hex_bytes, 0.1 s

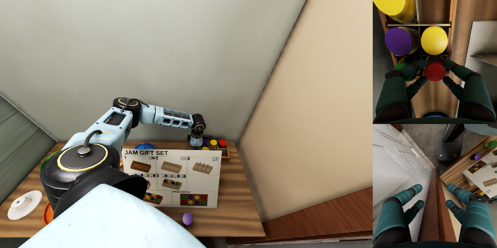R 310 210 -68, 0 100 0, -77 0 64, 45, tips 19 -31 131, 19 30 131, -19 30 131, -19 -30 131. L 54 633 420, 1 100 0, -6 0 -100, 33, tips 19 25 131, 19 -25 131, -19 -25 131, -19 24 131. Base. Head 40 45. Camera 707, 0 71 71, 100 0 0

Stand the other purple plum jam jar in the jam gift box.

8008008008008008009878008008008008008008008008008008008007FE7FC76E8008008008107F98538008007AE8008007A8800800855800800800800800800
